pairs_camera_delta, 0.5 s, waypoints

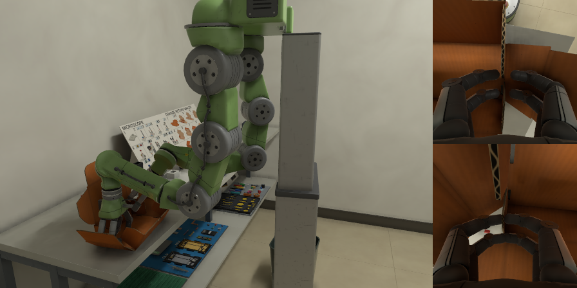R -312 218 1303, -56 70 44, -23 38 -90, 0, tips 18 -8 130, 18 7 130, -18 5 129, -18 -5 129. L -317 306 1085, 2 97 25, -25 25 -94, 16, tips 18 16 131, 18 -16 131, -18 -16 131, -18 16 131. Base. Camera 596, -2 -97 -25

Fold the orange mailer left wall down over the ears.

R: position x=+1 y=+3 z=+1 rotation rx=+0.2 ry=+0.0 rz=-0.3 grip=+1 thumb thumb_x=+1 thumb_y=+13 thumb_z=-9 index index_x=-1 index_y=-21 index_z=-16 middle middle_x=+0 middle_y=-20 middle_z=-14 ring ring_x=+0 ring_y=+19 ring_z=-14 | L: position x=+0 y=+2 z=+0 rotation rx=+0.1 ry=-0.1 rz=+0.1 grip=-14 thumb thumb_x=+0 thumb_y=-6 thumb_z=+0 index index_x=+0 index_y=+9 index_z=+0 middle middle_x=+0 middle_y=+9 middle_z=+0 ring ring_x=+0 ring_y=-9 ring_z=+0 | base forward=+0 left=+0 turn_left=+0.0
